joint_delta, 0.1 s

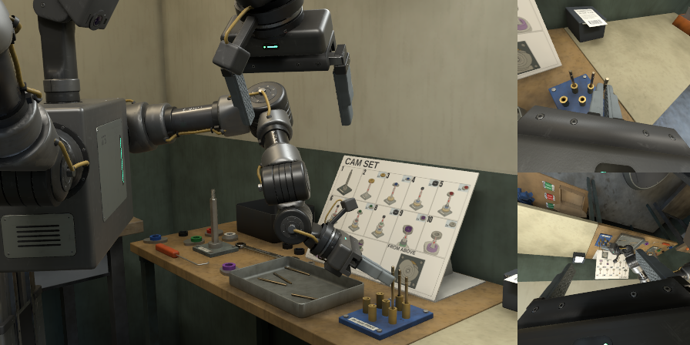R joints -3 131 15 94 -53 66 68, 445 -429 453, 21 53 -82, -93 37 0, 110. L joints 100 -8 -123 91 -58 -48 3, 649 -38 105, 84 -10 -53, -12 -99 0, 5. Torso joints 724. Base. Camera 384 -1127 502, 2 99 -17, 100 -3 -3

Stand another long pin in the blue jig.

R500499500501500499500500 L484504507494501489487495 T501
